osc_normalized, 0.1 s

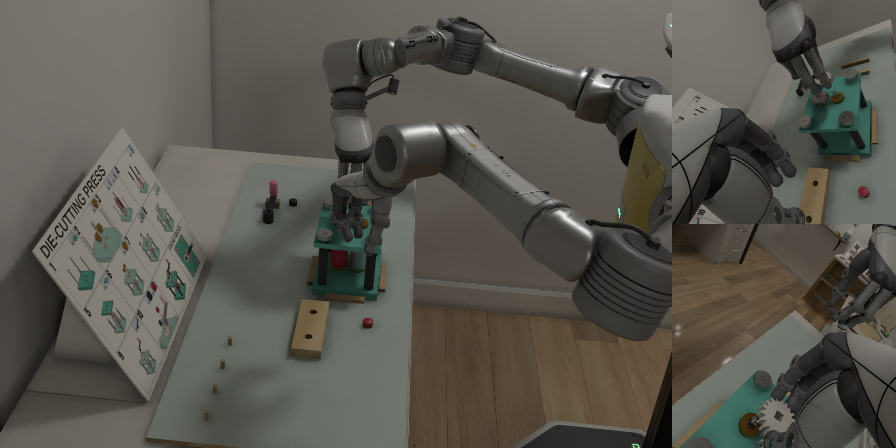R 617 12 189, -1 -1 -100, -19 98 -1, 28, tips 15 28 134, 26 72 135, 7 72 135, -12 47 60. L 597 237 231, 0 -1 -100, -63 78 0, 30, tips 15 -28 134, 26 -73 135, 7 -74 135, -11 -44 71. Base. Camera 562 1414 958, 6 -86 -51, -99 -10 5

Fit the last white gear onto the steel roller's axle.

[-0.015, 0.000, -0.033, 0.000, -0.007, 0.007, 0.75, 0.000, 0.000, 0.000, 0.000, 0.000, 0.000, 0.000, 0.000, 0.000, 0.000, 0.000, 0.000, 0.000, 0.000, 0.000, 0.000, 0.000, 0.000, 0.43, 0.000, 0.000, 0.000, 0.000, 0.000, 0.000, 0.000, 0.000, 0.000, 0.000, 0.000, 0.000, 0.000, 0.000, 0.000]
